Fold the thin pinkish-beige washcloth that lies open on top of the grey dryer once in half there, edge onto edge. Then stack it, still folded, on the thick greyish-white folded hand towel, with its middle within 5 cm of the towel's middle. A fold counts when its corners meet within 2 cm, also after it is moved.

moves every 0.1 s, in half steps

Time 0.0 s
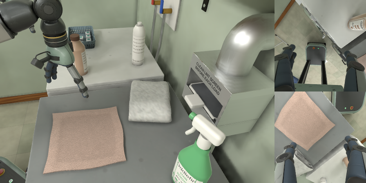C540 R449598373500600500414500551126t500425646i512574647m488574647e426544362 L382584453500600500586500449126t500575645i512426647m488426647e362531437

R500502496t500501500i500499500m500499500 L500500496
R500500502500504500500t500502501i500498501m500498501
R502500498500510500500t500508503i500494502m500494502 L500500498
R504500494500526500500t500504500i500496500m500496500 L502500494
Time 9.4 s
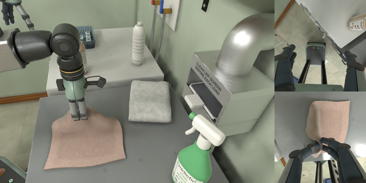C540 R462612356500600500519500402000t500491644i512509645m488508645e437555349 L381584453500600500586500449126t500575645i512426647m488426647e362531437

R512516447
R506516466
R503510480
R503506490
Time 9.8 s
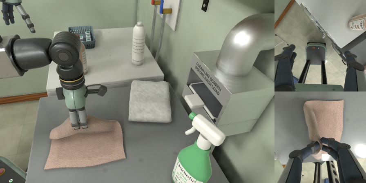C540 R463614349500600500519500402000t500491644i512509645m488508645e439556344 L381584453500600500586500449126t500575645i512426647m488426647e362531437

R502504494
hold
hold
hold
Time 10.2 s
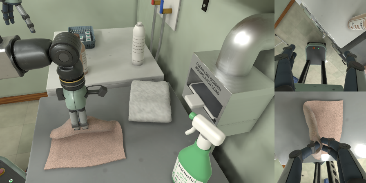C540 R463614349500600500519500402000t500491644i512509645m488508645e439556343 L382584453500600500586500449126t500575645i512426647m488426647e362531437

R503512488500502500500
R505524478500504500500
R510540467500506502500
R511548461500508502500
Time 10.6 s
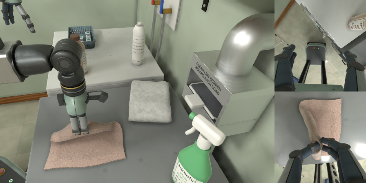C540 R464618346500600500517500401000t500491644i512509645m488508645e439559342 L381584453500600500586500449126t500575645i512426647m488426647e362531437

R511554459
R509556460
R506552466
R506544472
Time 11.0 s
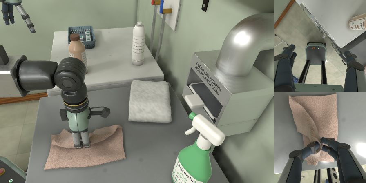C540 R465626340499600500515500401000t500491644i512509645m488508645e441565337 L381584453500600500586500449126t500575645i512426647m488426647e362531437

R503528482t500505498i500497499m500497499
Rt500498500i500503500m500503500
Rt500492501i500507501m500507501
Rt500491502i500507502m500508502
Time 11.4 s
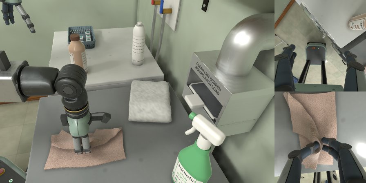C540 R465628339500600500515500401008t500487644i512512646m488512645e441568336 L381584453500600500586500449126t500575645i512426647m488426647e362531437

hold
Rt500494501i500506501m500506501
Ri500504500
Rt500498500
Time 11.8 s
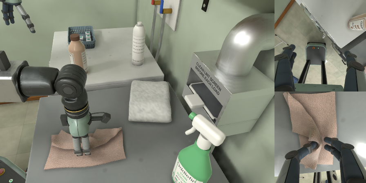C540 R465628339500600500515500401020t500481646i512518647m488518647e441568336 L381584453500600500586500449126t500575645i512426647m488426647e362531437

hold
Rt500497500i500503500m500503500
Ri500503500
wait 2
R500500498t500498500i500502500m500502500
R500484502t500499500
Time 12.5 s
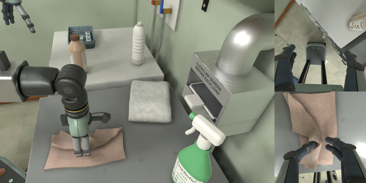C540 R465628339500600500515500401027t500477646i512522647m488522647e441568336 L381584453500600500586500449126t500575645i512426647m488426647e362531437

R499466508500502500500t500498500i500502500m500502500
R499448516498510502500
R499440520496520504500t500498500i500502500m500502500
R499446522491530507500
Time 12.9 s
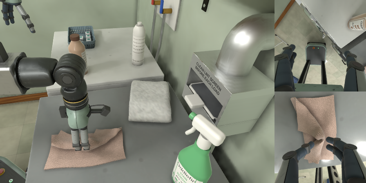C540 R465623340499600499512499401031t500475646i512524647m488524647e441563338 L381584453500600500586500449126t500575645i512426647m488426647e362531437

R499458518489538507500
R499472514487544509500
R499480512485546509500
R499484512485544509500
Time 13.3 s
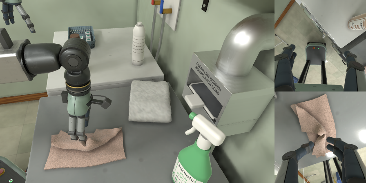C540 R465616344494600493489492401033t500474646i512525647m488525647e444558343 L381584453500600500586500449126t500575645i512426647m488426647e362531437

R501486510484544507500
R501488510484544505500
R501490508482544505500
R499492508482544505500
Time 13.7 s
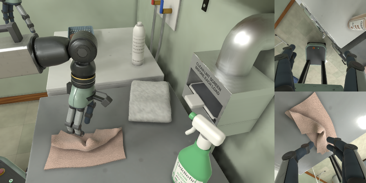C540 R464613346488598486466483408033t500474646i512525647m488525647e448556348 L381584453500600500586500449126t500575645i512426647m488426647e362531437

R499492508482544505500t500499500
R499492510482544503500
R501492508480544503500
R501492508480542501500
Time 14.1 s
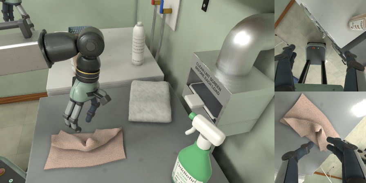C540 R464612347482596480445473421034t500473646i512525647m488525647e451556352 L381584453500600500586500449126t500575645i512426647m488426647e362531437

R499494508482538501500
R500496506486528501500
R500498502492518501500
hold
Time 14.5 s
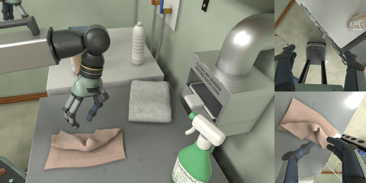C540 R464610348477594475433466434034t500473646i512525647m488525647e454556356 L381584453500600500586500449126t500575645i512426647m488426647e362531437

hold
hold
hold
R486516493500492502500
R471534488498484504500
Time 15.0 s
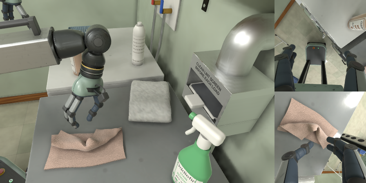C540 R464610348477594475432466435034t500473646i512525647m488525647e454556356 L381584453500600500586500449126t500575645i512426647m488426647e362531437

R461556485498478506500
R461568485498478506500
R473572488500484506500
R484570493
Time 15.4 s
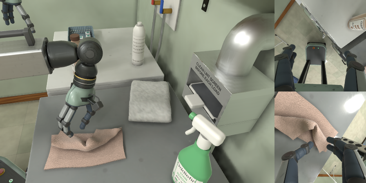C540 R458620346477593471441463428034t500473646i512525647m488525647e448565356 L381584453500600500586500449126t500575645i512426647m488426647e362531437

R492560495500496502500
R496550496
R489530487
R478514476
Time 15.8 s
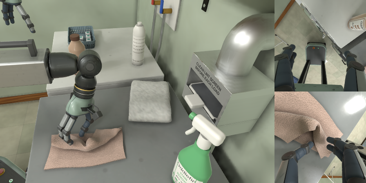C540 R456628346477593470443462427034t500473646i512525647m488525647e447572356 L382584453500600500586500449126t500575645i512426647m488426647e362531437

R466500462
R459492453
R457484449
R459480447
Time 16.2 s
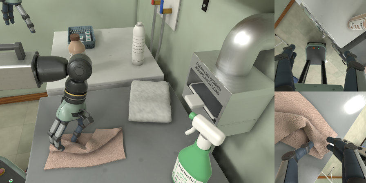C540 R451627340477593470442462427034t500473646i512525647m488525647e441571351 L381584453500600500586500449126t500575645i512426647m488426647e362531437

R462478445
R462482443
R460486441
R460492439
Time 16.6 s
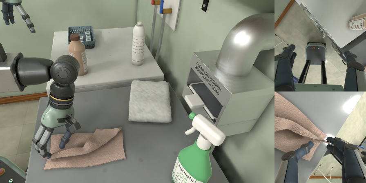C540 R444624331477593471442463427034t500473646i512525647m488525647e434568344 L381584453500600500586500449126t500575645i512426647m488426647e362531437

R460496439
R464496443
R475476460502496500500
R489454481502492500500
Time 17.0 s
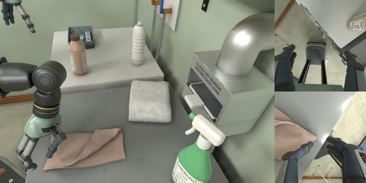C540 R438623323477593471443463427034t500473646i512525647m488525647e428567337 L381584453500600500586500449126t500575645i512426647m488426647e362531437

R506448500506480500500
R517458513508468499500
R523472518510458499500
R525482522512454499500
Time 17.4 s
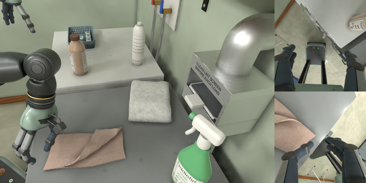C540 R440615324482594471453466418034t500473646i512525647m488525647e427561338 L381584453500600500586500449126t500575645i512426647m488426647e362531437

R525488522512452499500
R525490522510452499500
R525492522508452497500
R525494522508452497500
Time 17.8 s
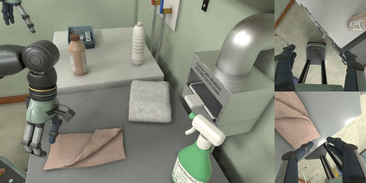C540 R443613328489595473473471408034t500473646i512525647m488525647e426558340 L382584453500600500586500449126t500575645i512426647m488426647e362531437

R527496522508452497500
R527496522506452496500
R527496522504450496500
R525498522504450496500
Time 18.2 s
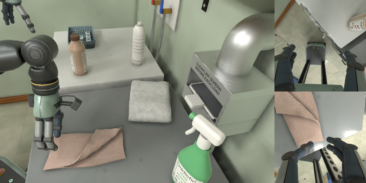C540 R448612332499597474501474403034t500473646i512525647m488525647e425557342 L381584453500600500586500449126t500575645i512426647m488426647e362531437

R525498522504450496500
R527498522502452496500
R527498522500452496500
R527498522500452496500
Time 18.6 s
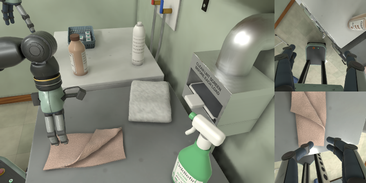C540 R452612336507597476527475407034t500473646i512525647m488525647e424557344 L381584453500600500586500449126t500575645i512426647m488426647e362531437

R525500522498450496500
R525500522498450494500
R525500522496450494500
R525498522496452494500
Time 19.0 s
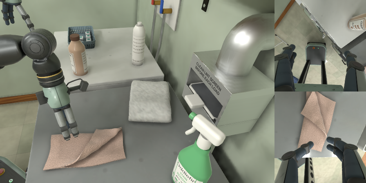C540 R456611340515596478548474416034t500473646i512525647m488525647e423557346 L381584453500600500586500449126t500575645i512426647m488426647e362531437

R527498522494452494500
R527498522494452494500
R525498522492452493500
R525500522490452493500
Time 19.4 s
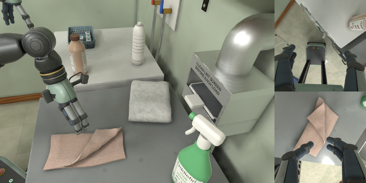C540 R460611343523595480567470432034t500473646i512525647m488525647e422557349 L381584453500600500586500449126t500575645i512426647m488426647e362531437

R525500520490454493500
R523500518490458493500
R517500513494470496500
R512500507496480498500
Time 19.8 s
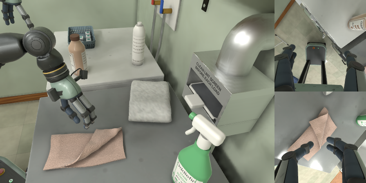C540 R464610347532593482581463454034t500473646i512525647m488525647e421557350 L381584453500600500586500449126t500575645i512426647m488426647e362531437

R506500502
hold
hold
hold
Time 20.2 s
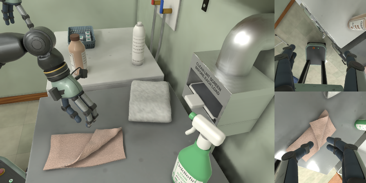C540 R465610348533593483583463458034t500473646i512525647m488525647e421557351 L381584453500600500586500449126t500575645i512426647m488426647e362531437

R504522494500502498500
R509542493500504498500
R511564491500506500500
R509572493500506500500
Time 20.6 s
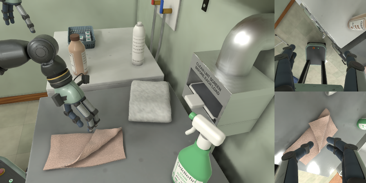C540 R466615348533593482582462457034t500473646i512525647m488525647e422561351 L381584453500600500586500449126t500575645i512426647m488426647e362531437

R506572494
R502566496
R500556496
R502544496
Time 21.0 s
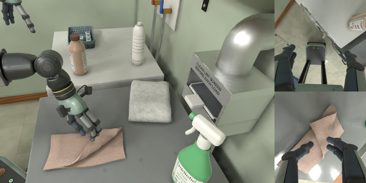C540 R467626347533593481581462455034t500473646i512525647m488525647e423569351 L381584453500600500586500449126t500575645i512426647m488426647e362531437

R517528489
R535512482
R552498473
R560490468
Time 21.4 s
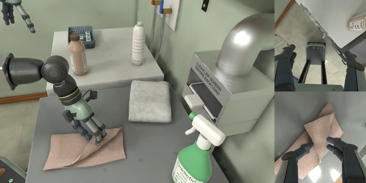C540 R472628345533593482581462455034t500473646i512525647m488525647e427572349 L381584453500600500586500449126t500575645i512426647m488426647e362531437

R565482462
R565478460
R567478458
R567482458
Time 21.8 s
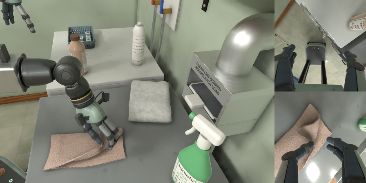C540 R482625339533593482581462455034t500473646i512525647m488525647e436569345 L381584453500600500586500449126t500575645i512426647m488426647e362531437

R567488458
R567494458
R567498458
R565496460
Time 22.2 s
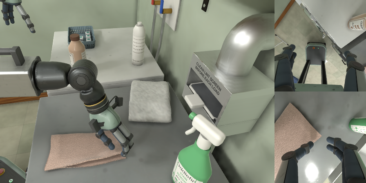C540 R491624334533593482581462455034t500473646i512525647m488525647e447568340 L381584453500600500586500449126t500575645i512426647m488426647e362531437

R546476471
R525454484500498502500t500498500i500503500m500503500
R500446498499488508500
R486450507501476516500t500496500i500504500m500504500
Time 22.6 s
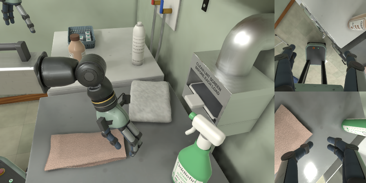C540 R496617331531593482583464458038t500472646i512527647m488527647e453563338 L381584453500600500586500449126t500575645i512426647m488426647e362531437

R479464513501468522500
R477476517502464524500t500496500i500504500m500504500
R475486516502462526500
R475492518502462526500t500496500i500505500m500505500
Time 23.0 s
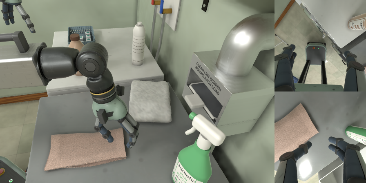C540 R492613334522597488594476475046t500468646i512531647m488531647e454557337 L381584453500600500586500449126t500575645i512426647m488426647e362531437

R475496516504462524500
R475496518504462524500t500496500i500505500m500505500
R475498516507462522500
R475498516507462522500t500496500i500504500m500504500
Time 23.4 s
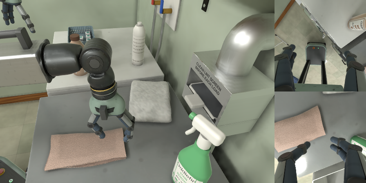C540 R488612337511599494599489495054t500464646i512535647m488535647e457555337 L381584453500600500586500449126t500575645i512426647m488426647e362531437

R475498516509462523500
R477498515509466521500t500497500
R483500511507474514500
R490500505505484508500
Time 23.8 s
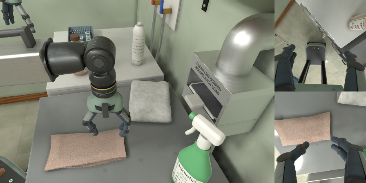C540 R484612340502600499599498512059t500461646i512537647m488537647e459554337 L381584453500600500586500449126t500575645i512426647m488426647e362531437

R496502502504492504500
R498502498502496502500
hold
hold
hold
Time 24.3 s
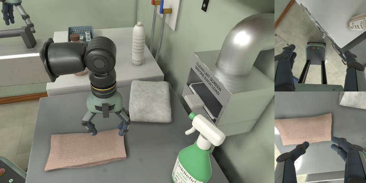C540 R484612340500600500599500515059t500461646i512537647m488537647e459554337 L381584453500600500586500449126t500575645i512426647m488426647e362531437

R508516503500500502500
R515532509
R523548514500500504500
R527556518
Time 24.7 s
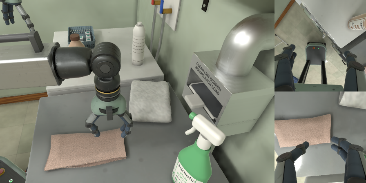C540 R485615341499600500599501515059t500461646i512537647m488537647e461557338 L381584453500600500586500449126t500575645i512426647m488426647e362531437

R529562518500498504500
R529564518
R523562514
R519558511
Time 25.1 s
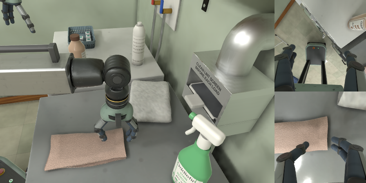C540 R490626345498600499599503516059t500461646i512537647m488537647e467565341 L382584453500600500586500449126t500575645i512426647m488426647e362531437

R512552507
R506546502500500502500
R502538498
R500532498
